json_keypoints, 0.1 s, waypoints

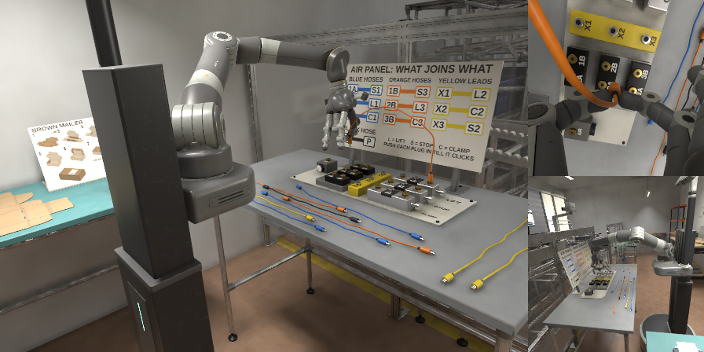R 678 49 181, 2 -18 -98, -99 -13 0, 5, tips 0 -17 159, 30 94 176, 0 12 161, -30 103 173. Base. Camera -375 -801 521, 58 75 -32, 77 -63 -8
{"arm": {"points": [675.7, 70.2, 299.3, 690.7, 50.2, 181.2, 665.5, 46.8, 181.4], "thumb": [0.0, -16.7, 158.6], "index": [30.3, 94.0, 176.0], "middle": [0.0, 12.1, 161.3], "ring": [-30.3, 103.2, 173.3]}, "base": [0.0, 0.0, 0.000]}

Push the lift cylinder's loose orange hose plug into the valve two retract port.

{"arm": {"points": [674.8, 65.9, 267.8, 696.8, 46.8, 150.9, 679.4, 37.0, 151.0], "thumb": [0.0, 0.6, 145.8], "middle": [0.0, -17.2, 139.7], "ring": [-30.3, 109.4, 169.4]}, "base": [0.4, 0.0, 0.000]}
